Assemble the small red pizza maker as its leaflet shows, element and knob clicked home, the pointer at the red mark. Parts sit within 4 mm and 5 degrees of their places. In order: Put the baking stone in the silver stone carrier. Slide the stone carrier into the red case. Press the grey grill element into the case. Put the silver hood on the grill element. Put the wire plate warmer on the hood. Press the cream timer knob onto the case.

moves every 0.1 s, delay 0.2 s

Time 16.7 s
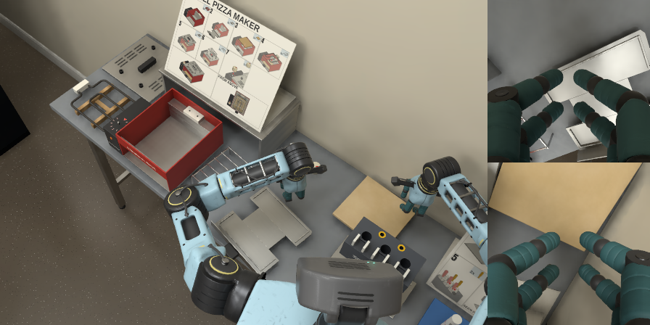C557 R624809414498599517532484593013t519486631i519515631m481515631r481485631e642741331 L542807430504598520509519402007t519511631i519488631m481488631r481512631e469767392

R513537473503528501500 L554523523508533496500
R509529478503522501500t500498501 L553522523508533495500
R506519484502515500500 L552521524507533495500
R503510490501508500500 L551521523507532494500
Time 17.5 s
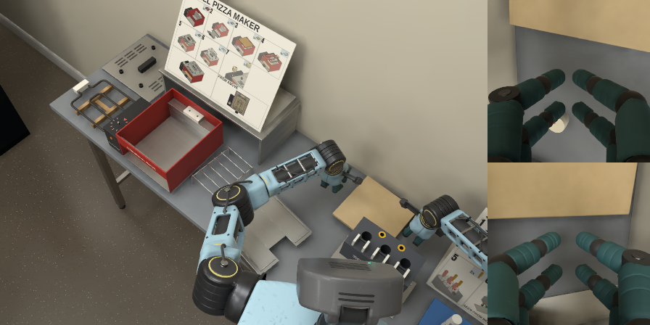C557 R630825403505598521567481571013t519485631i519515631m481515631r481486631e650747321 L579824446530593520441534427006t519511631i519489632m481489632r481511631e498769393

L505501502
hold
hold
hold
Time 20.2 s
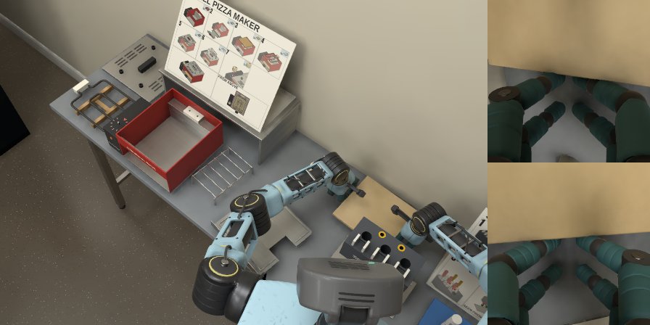C557 R628837404506598520568481571013t518485631i519514631m481515631r481486631e645752325 L585837446533592520436537433006t518511632i519489631m481489632r481511631e506773389

R495470501 L502469494t501499499
R495467501 L502468494
R495471502t501501500 L502472495
R496477502i500502500 L503478496
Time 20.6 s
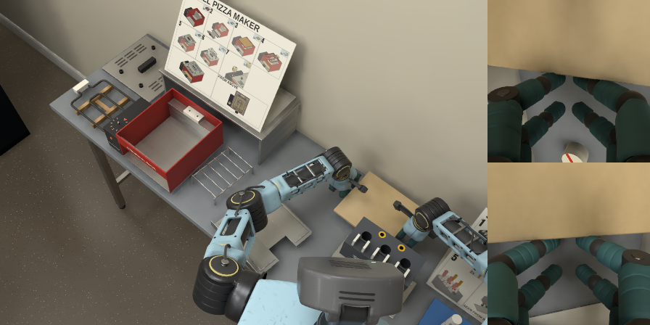C557 R628829404506598521568481571014t518484631i519514631m481515631r481486631e648749324 L585828445533592520436538433006t518511631i519489631m481489632r481511631e503771391

R496486502 L503486496
hold
hold
Li500500501
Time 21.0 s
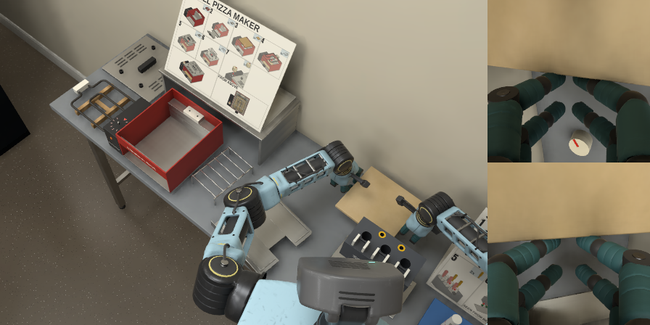C557 R628824404506598520568481571014t518485631i519515631m481515631r481486631e648747323 L585824446533592520436538433006t518511631i519489631m481489632r481511631e502769392

hold
R494496502 L501496496
R486495508t502500500i500502501 L494496501i500499500
R477495515e484498519 L484496508t501499500i500499500
R465494522 L472496515
R456493526 L464495520
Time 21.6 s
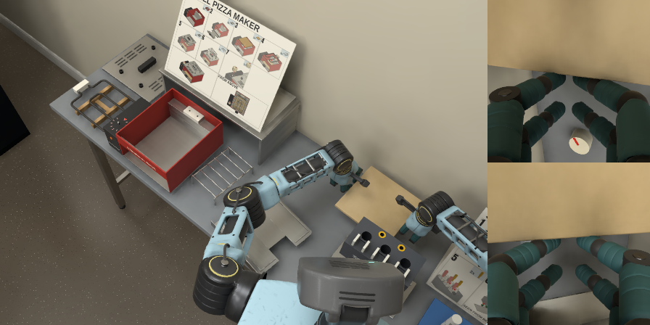C557 R626824405506598520568481571014t519485631i519515631m481515631r481486631e646747325 L584823447533592520436538433006t518511631i519489631m481489632r481511631e500769393

R450493526 L458495520
R447493524 L456494518
R446493520501501501500 L455494514
R445493515t501501499e462500525 L454494511499502500500e470496502
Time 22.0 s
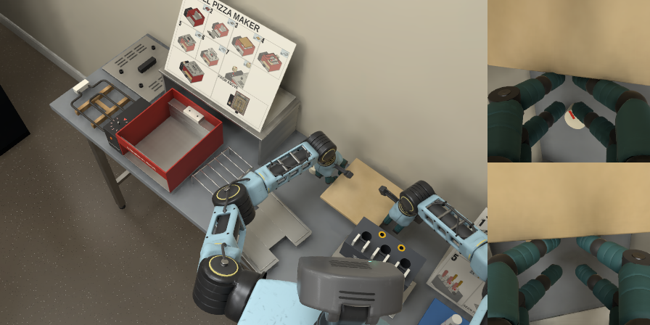C557 R615823413506598520568481571014t519485631i519515631m481515631r481486631e639747333 L572823454533592520436537433006t518511631i519489631m481489632r481511631e494769394

R444493510501501501500 L454494505e467496500
R443493504501502501500 L454494501499503500500e466497498
R444494498501503501500 L457496497499504499500e467498495
R446496492501505501500 L460498493499505500500
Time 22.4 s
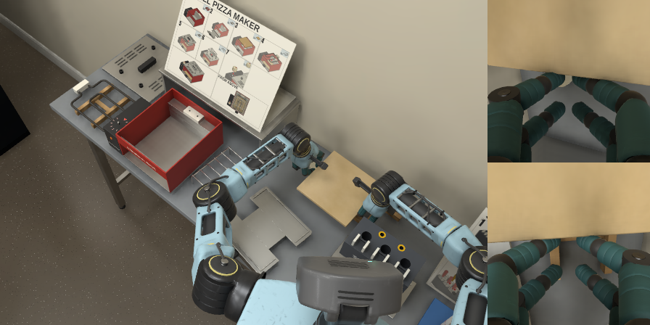C557 R595822418506598519569482570014t519485631i519515631m481515631r481486631e625747342 L552822460533592519435537433006t518511631i519489631m481489632r481511631e478768394

R450499484500506501500 L467501486499506500500i500500499
R455501477500506502500 L472503478499506500500
R458501471500505502500 L473503471499506500500t502500499
R458501468t501500500 L471502466
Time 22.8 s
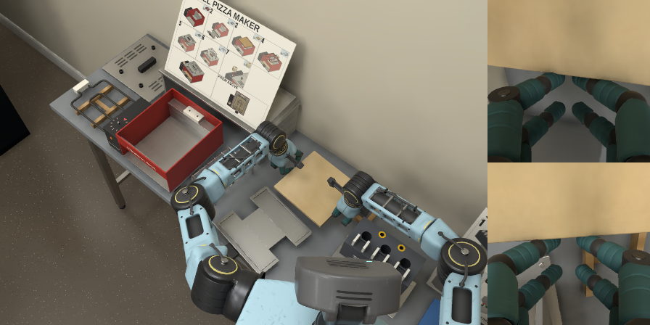C557 R577822415508598518573482566014t519485631i519515631m481515631r481486631e618748345 L537822459534593517432537437006t518511631i519489631m481489632r481511631e466768391

R457501467501502501500 L468502463498503500500
R456501467500502501500e484500505 L467502462t501500500
R457501467 L466503462498502500500
R459501468 L468503463
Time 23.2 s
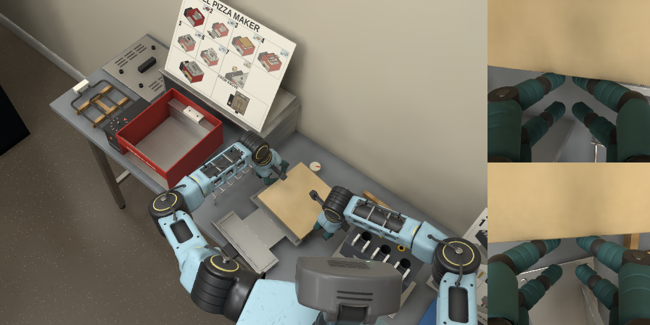C557 R565823405508598518575482564014t519485631i519515631m481515631r481486631e616748346 L527823451534593516429536440006t519511630i519489631m481489632r481511631e455766386

R466500474 L474502468
R475499481501501501500t501501500 L482500474499501499500t501500501i500500501
R485498489 L492499483
Ri500502500
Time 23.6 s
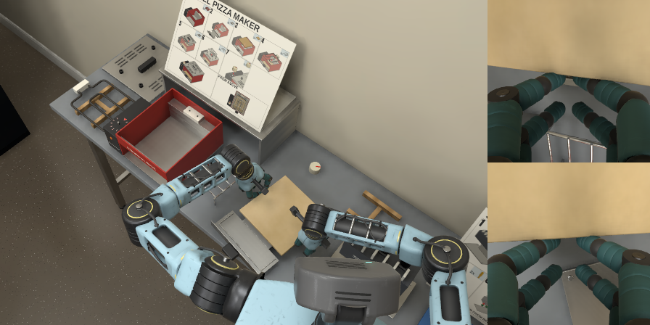C557 R550825392508598518576483563014t519485631i519515631m481515631r481486631e610749347 L513825439534593515428536441006t519511631i519489630m481489632r481511631e439759377

L503499493t500499500
hold
Rt501500500
Lt501499499
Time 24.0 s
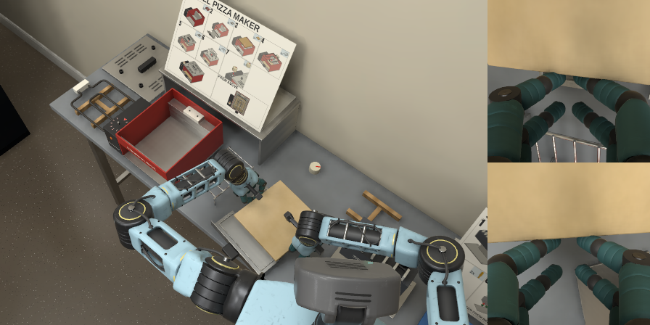C557 R548825390508598518576483563014t519485631i519515631m481515631r481486631e610749348 L511825437534593514428536441006t519512632i519489631m481489632r481511631e438758376

hold
Lt501499499
R498497502 B499502500
Li500499499 B497505500
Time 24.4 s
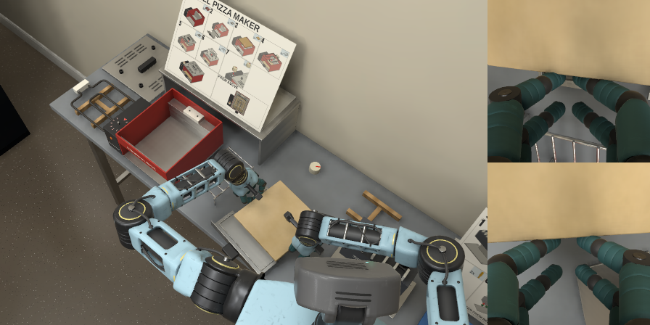C557 R548825390508598517576483563014t519485631i519515631m481515631r481486631e610749348 L511825437534593514428536441006t518511631i519489632m481489632r481511631e438758376

B496506500
B496506500
B496507500
B495508500
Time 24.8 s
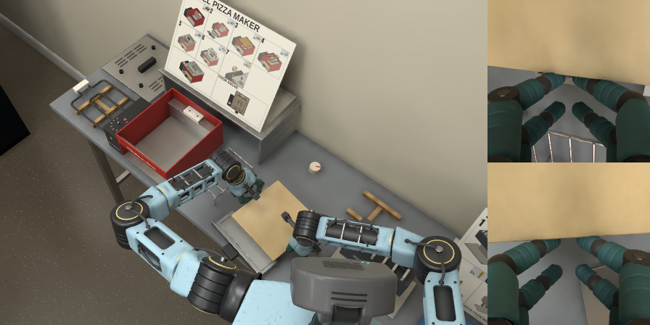C557 R545825390508598517576483563014t519485631i519515631m481515631r481486631e608749347 L508825437534593514428536441006t518511631i519489631m481489632r481511631e436758376

B495509500
Ri500501501 B495508500
B495508500
B495507500
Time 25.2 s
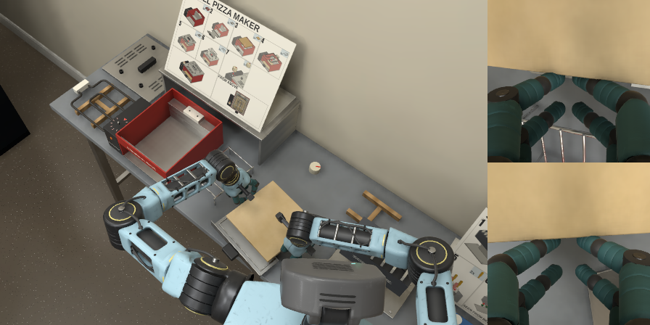C557 R541825390508598517576483563014t519485631i519515631m481515631r481486631e603749347 L504825436534593514428536441006t518511631i519489631m481489632r481511631e431758375

B496506500
Li500500501 B497505500
hold
hold
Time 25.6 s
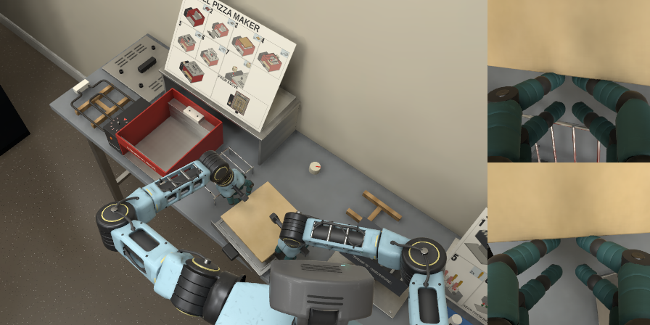C557 R538825389508598518576483563014t519485631i519515631m481515631r481486631e599749346 L500825436534593514428536441006t518511631i519489631m481489632r481511631e428758375

Ri500502500
hold
Lt502500500
hold
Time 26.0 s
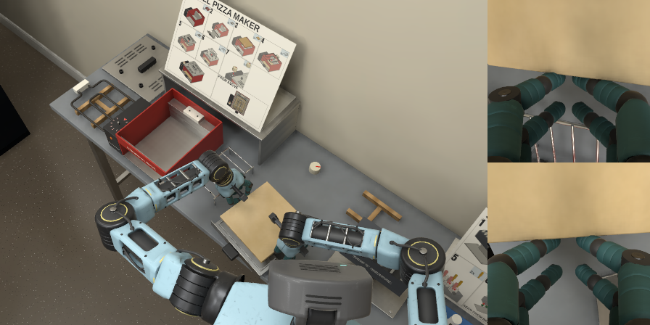C557 R538825389508598517576483563014t519485631i519515631m481515631r481486631e599749346 L500825436534593514428536441006t518511631i519489631m481489632r481511631e428758375

hold
hold
Lt501499500
hold
Li500500499
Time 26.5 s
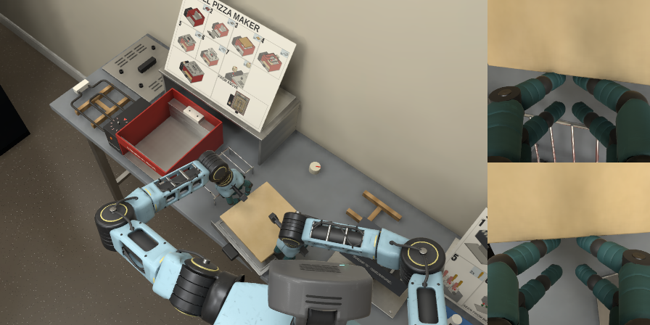C557 R538825389508598517576483563014t518485631i519515631m481515631r481486631e599749346 L500825436534593514428536441006t519511631i519489631m481489632r481511631e428758375

hold
hold
R498502501 L505502494
R499507500501500502500 L506507494499501500500
R499513500 L506513493
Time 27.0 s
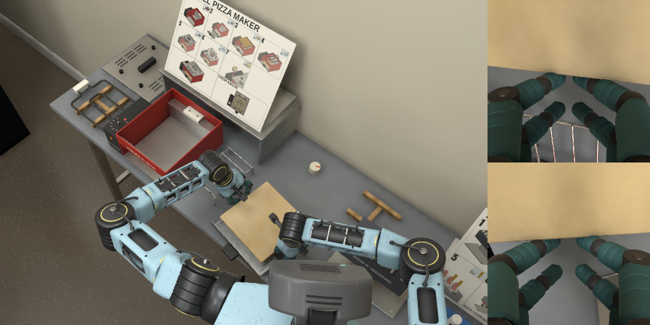C557 R538825389508598517576483563014t518485631i519515631m481515631r481486631e599750346 L500826436534593514428536441006t519511631i519489631m481489632r481511631e428758375

R499514501 L505516494t500499500
R498510501 L504511494500500500500
hold
Rt501501499 Lt501499499
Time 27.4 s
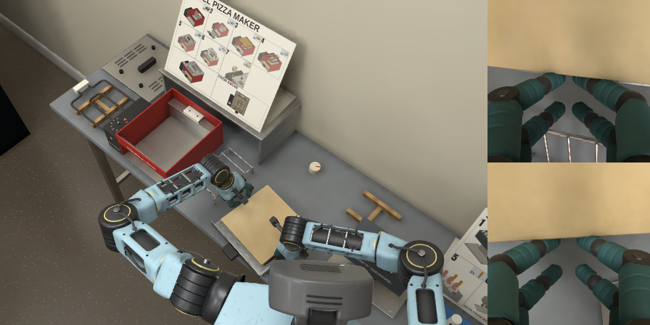C557 R538831389507598517576484563014t518485631i519515631m481515631r481486631e599753346 L501831436534593514427535441006t518511632i519489631m481489632r481511631e429760375

hold
hold
R498502502 L504503494i500500501
R497506502500500501500t501500500 L503508494499500500500
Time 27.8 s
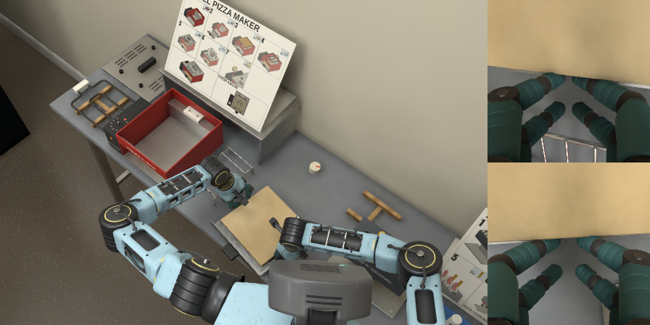C557 R538831389507598518576484563014t518485631i519515631m481515631r481486631e599753346 L501831435534593514427535441006t518511631i519489631m481489632r481511631e429760375

R497509502 L503511494
R497508502 L503510495
R498507502 L504509494
R498506501 L504508495
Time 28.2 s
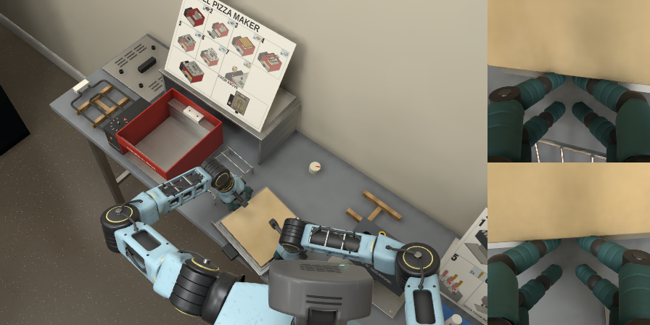C557 R538835389507598517576484563014t518485631i519515631m481515631r481486631e598755346 L500835436533593514427535441006t518511631i519489632m481489632r481511631e430762375

R500503498 L502505497i500500499
R502500496 L499501500
R504499494 L497501502t501500500
R506499493 L496500504
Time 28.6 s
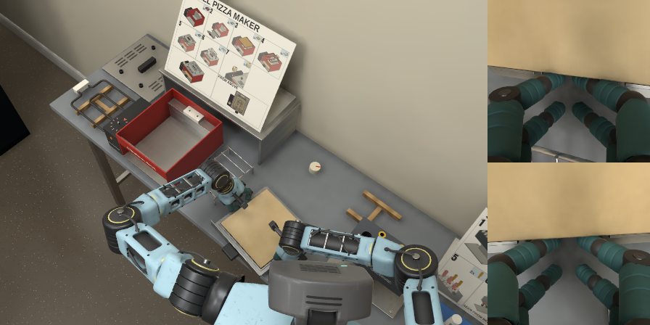C557 R538837388506598517576484563014t519485631i519516631m481515631r481486631e598756345 L500837436534593513427535441005t519510631i519489631m481489632r481511631e431763375

Ri500499500 L496499504500500500500t500501501
Rt499500500
Lt499500500
Lt499500500
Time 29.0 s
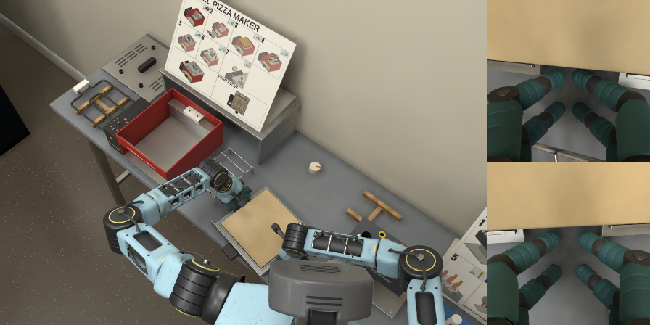C557 R539837387506598518576484563014t519485631i519516631m481515631r481486631e600756345 L499837437534593513427535441006t519511631i519489631m481489632r481511631e431763376

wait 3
R501499498 L501499498
L502499498
hold
hold
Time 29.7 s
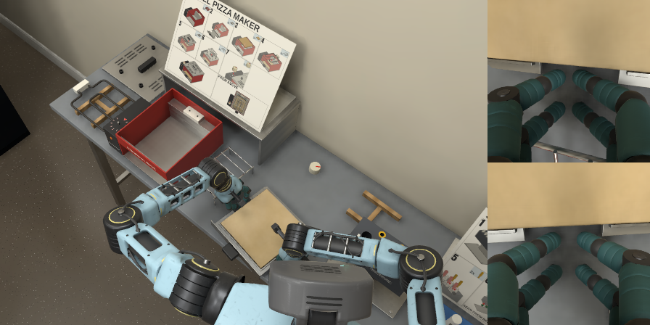C557 R539837387506598517576484563014t518485631i519515631m481515631r481486631e600756345 L499837437534593513427535441006t518511631i519489631m481489632r481511631e431763376

hold
R501489498e501492502 L501491499
R501478497e505486502 L501482498
R503469492e508482502 L500469496500500501500
R505468485t500494500i500506500m500507500r500493500 L500461492499499503500t500506500i500494500m500494499r500506500
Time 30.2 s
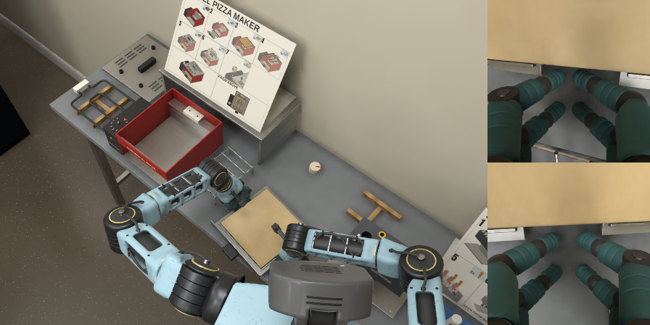C557 R539835387506598517576484563014t518485631i519515631m481515631r481486631e601754345 L499836437534593513427535441006t518511631i519489631m481489632r481511631e431762376

R511477469t500483500i500516500m500517500r500483500 L500457482497497507500t500518500i500482500m500482499r500517500
R517488454 L501458471495496512500t500529500i500471500m500471500r500529500
R521496443t500489500 L500459463493494515500t500527500i500472500m500472500r500527500
R523499439e529496487 L500460460492494516500m500481500
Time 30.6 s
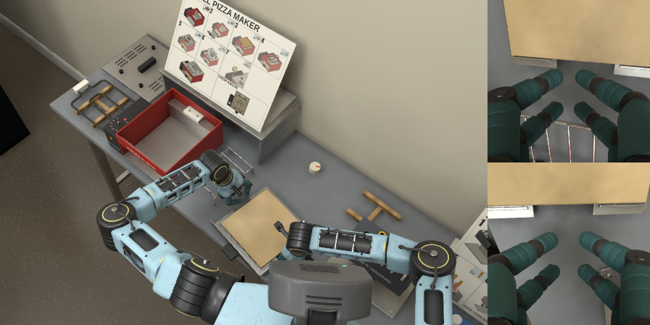C557 R542825380506598518576484563031t518476631i519523631m481523631r481477631e609748344 L499823433529595512427530438024t518521632i519480631m481480631r481520631e428756375

R522501440e526496487 L499463461492494516500
R520501444 L499467465492494515500
R516501456 L499475473494496512500r500502500
R511501469 L500483481496497508500
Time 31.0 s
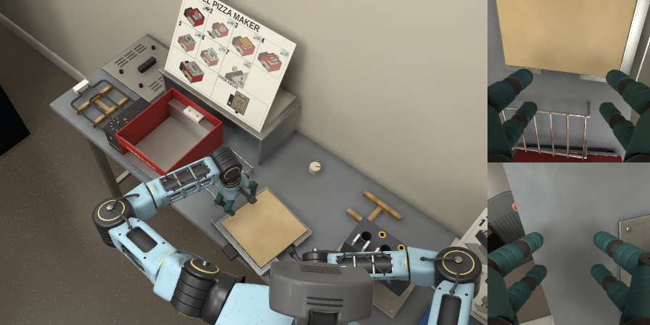C557 R549824359506598519576484563046t518469631i519531631m481531631r481469631e619747339 L498809420510599505428511431069t518543631i519458631m481458631r481542631e428754377

R506501482 L500491489
L500496495498499502500
hold
hold
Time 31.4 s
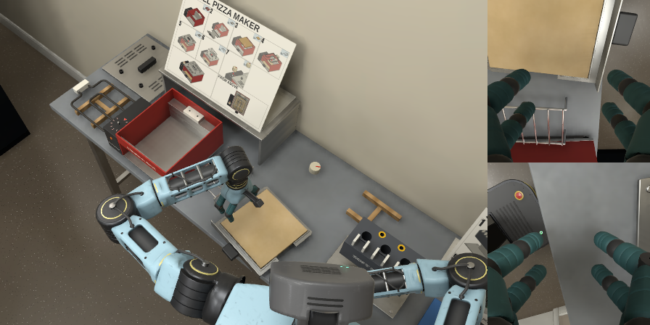C557 R553825349506598518576484562046t518469631i519531631m481531631r481469631e622748337 L498803414501600501430501428071t518544631i519457631m481457631r481543631e430754378

hold
B500501500
B498505500
R500499499 B496511500
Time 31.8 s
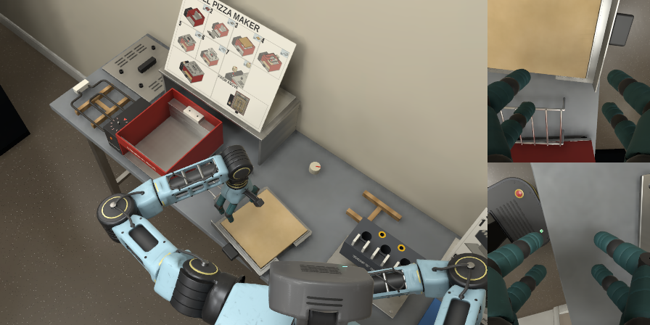C557 R553825349506598517576484563046t518469631i519531631m481531631r481469631e622748337 L498803414500600500430500428071t518544631i519457631m481457631r481543631e430754379

B495517500
B493522500
B491528500
B490533500
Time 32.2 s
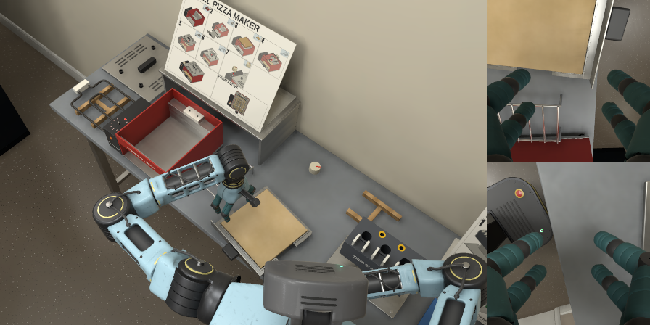C557 R548825350506598518576484563046t518469631i519531631m481531631r481469631e615748338 L493803414500600500430500428071t518544631i519457631m481457631r481543631e423754380

B488537499
B486542499
B485546500
B484550500
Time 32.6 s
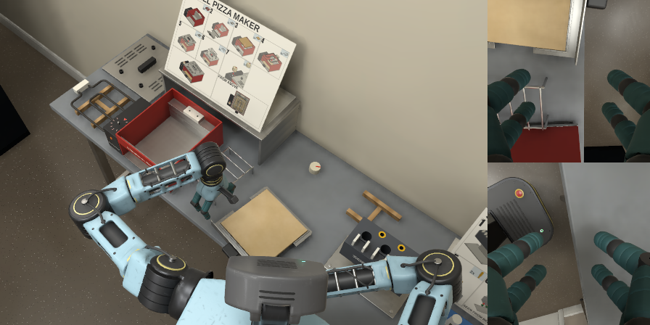C557 R532825352506598517577484562046t518469631i519531631m481531631r481469631e598748340 L477803417500600500430500428071t518544631i519457631m481457631r481543631e406754382

B483553500
B482556500
B482559500
B481561499
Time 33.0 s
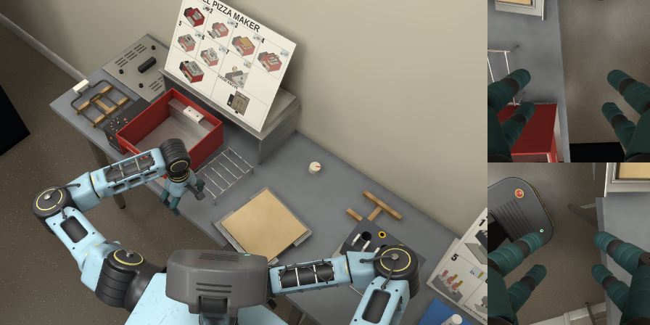C557 R511825355506598517577484562046t518469631i519531631m481531631r481469631e580748342 L456803419500600500430500428071t518544631i519457631m481457631r481543631e388754385

B480562499
B480563500
B480564500
B479564499
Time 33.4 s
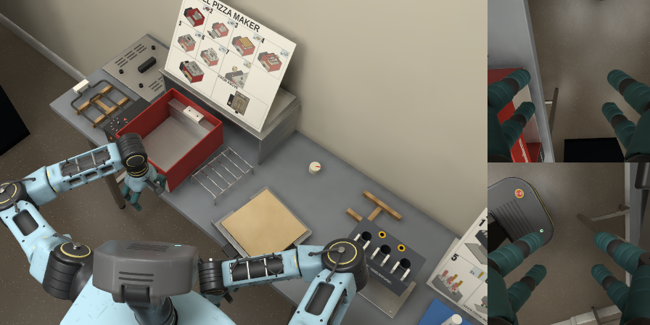C557 R483825359506598517577484562046t518469631i519531631m481531631r481469631e553748346 L429803424500600500430500429071t518544631i519457631m481457631r481543631e361754389

B479563499
B480561500
B481560500
B482558500
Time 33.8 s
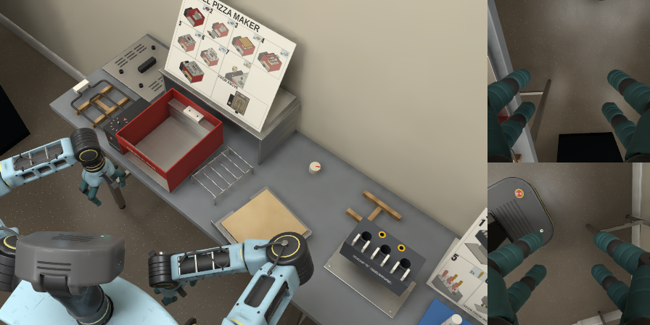C557 R454825363506598517577484562046t518469631i519531631m481531631r481469631e523748350 L399803428500600500430500429071t518544631i519457631m481457631r481543631e331754393

B483556499
B483553499
B484549500
B485545500
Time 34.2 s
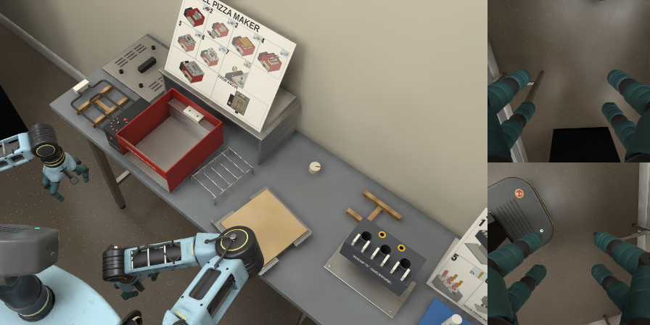C557 R424825367506598517577484562046t518469631i519531631m481531631r481469631e491747355 L370803432500600500430500429071t518544631i519457631m481457631r481543631e299754398

B487541500
B489536500
B490531500
B491526500
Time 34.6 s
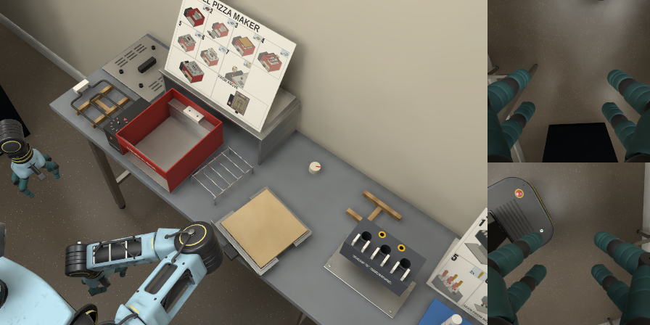C557 R406825370506598517577484562046t518469631i519531631m481531631r481469631e476747357 L351803435500600500430500429071t518544631i519457631m481457631r481543631e284754400

B493521500
B496515500
B497510499
hold
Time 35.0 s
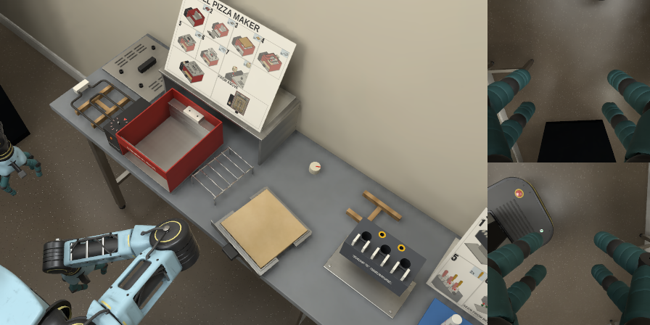C557 R393825371506598517577484562046t518469631i519531631m481531631r481469631e463747358 L339803437500600500430500429071t518544631i519457631m481457631r481543631e271754402

hold
hold
R510500500501500499500
R521500502502500497500
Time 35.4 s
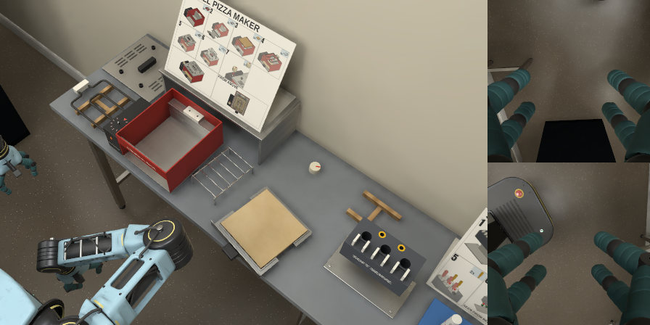C557 R391825372506598517577484562046t518469631i519531631m481531631r481469631e461747359 L337803437500600500430500429071t518544631i519457631m481457631r481543631e269754403

R538500505503500494500
R551500507504501493500
R559501507505501492500e532483472
R562501507505501491500e528483471
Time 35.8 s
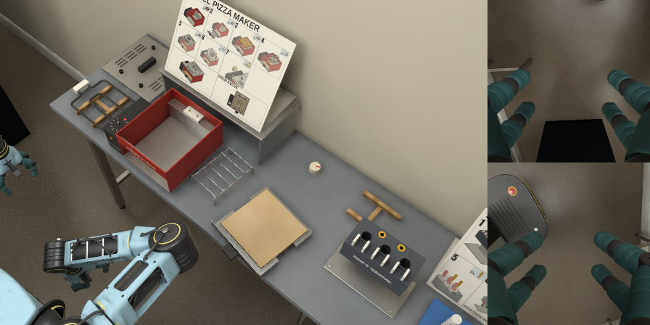C557 R400825373510597520576479562046t518469631i519531631m481531631r481469631e468745353 L336803437500600500430500429071t518544631i519457631m481457631r481543631e268754402

R562501507505501491500e526483469
R562500508505501490500e524485468
R561501508505501490500e525495463
R561501508506500491500e525507455 Le502503501
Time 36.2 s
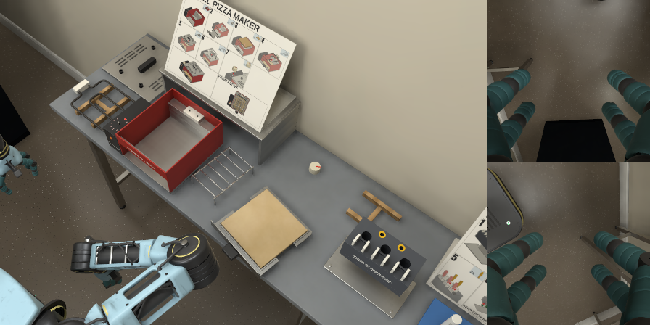C557 R420825376519595525574470559046t518469631i519531631m481531631r481469631e476740345 L337803437500600500430500429071t518544631i519457631m481457631r481543631e268754402

R562501508506500491500e522514451
R563501508505501490500e520513451
R563501507505501490500e514509456
R562501508505501490500e510510459
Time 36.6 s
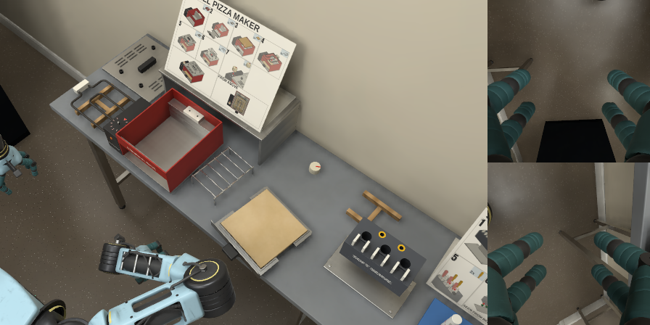C557 R442826380529591531571458557046t518469631i519531631m481531631r481469631e485740329 L337803437500600500430500429071t518544631i519457631m481457631r481543631e268755402

R562501508506501490500
R562501508505501490500
R560501508505501491500
R555501507505500492500
